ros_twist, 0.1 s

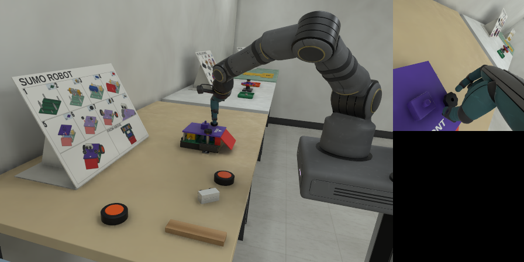R 475 -112 89, -1 2 -100, 32 -95 -2, 22, tips 13 16 104, 13 64 105, 6 37 57. Base. Camera 262 868 378, 26 -91 -32, -96 -29 5

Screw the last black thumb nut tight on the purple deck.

twist: {linear: {x: 0.000, y: 0.003, z: 0.004}, angular: {x: -0.04, y: -0.06, z: 1.00}}
gripper: {position: 0.023}
thumb: {thumb_x: 0.000, thumb_y: 0.000, thumb_z: 0.000}
index: {index_x: 0.000, index_y: 0.000, index_z: 0.000}
middle: {middle_x: 0.000, middle_y: 0.005, middle_z: 0.013}
cmd_vel: {linear: {x: 0.000, y: 0.000}, angular: {z: 0.00}}
